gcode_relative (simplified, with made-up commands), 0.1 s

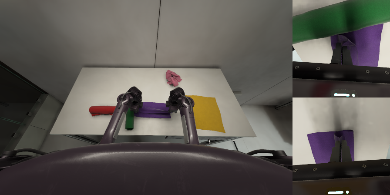R 437 -178 946, -5 0 -100, -100 6 5, 2. L 444 67 940, -6 0 -100, 95 -31 -6, 2. Base. Head 0 58. Camera 123 -1 1642, 53 0 -85, 0 -100 0

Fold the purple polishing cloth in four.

T1 G91 G1 X7.7 Y-0.2 Z-5.9 A0.0 B0.4 C0.1 S3.2
T2 G91 G1 X7.6 Y0.0 Z-5.2 A-0.1 B0.3 C0.0 S0.0
